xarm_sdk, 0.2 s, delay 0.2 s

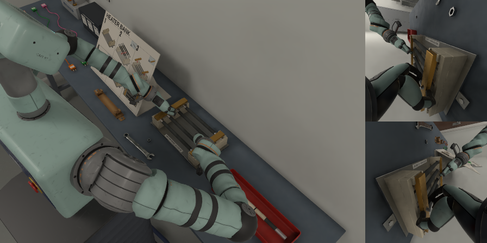R 454 -140 52, 63 -10 -77, 15 99 0, 11, tips 13 23 91, 14 55 92, 5 38 53. L 490 83 51, 63 -10 -77, 15 99 0, 10, tips 13 -23 90, 15 -54 91, 5 -37 53. Base. Camera -108 -540 1011, 46 44 -77, 68 -74 -1
right.set_servo_cartesian([454.3, -139.6, 52.0, -180.0, 39.8, 171.2])
right.set_gripper_position(117)
right.move_thumb(13.5, 22.6, 90.8)
right.move_index(14.5, 54.6, 91.6)
right.move_middle(5.3, 37.8, 52.6)
left.set_servo_cartesian([490.2, 83.2, 50.9, -179.7, 39.9, 171.7])
left.set_gripper_position(109)
left.move_thumb(12.7, -22.8, 90.4)
left.move_index(14.7, -53.9, 90.6)
left.move_middle(5.2, -37.5, 53.3)
base.move(0.0, 0.0, 0.0)

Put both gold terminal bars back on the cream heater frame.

right.set_servo_cartesian([454.5, -139.5, 51.9, -179.9, 39.8, 171.2])
right.set_gripper_position(0)
right.move_thumb(14.0, 32.8, 86.6)
right.move_index(16.5, 42.6, 85.6)
right.move_middle(5.3, 37.8, 52.5)
left.set_servo_cartesian([489.2, 84.9, 43.1, -180.3, 39.7, 173.5])
left.set_gripper_position(0)
left.move_thumb(14.5, -32.0, 86.0)
left.move_index(16.8, -42.7, 85.6)
left.move_middle(5.2, -37.6, 53.3)
base.move(0.0, 0.1, 0.0)
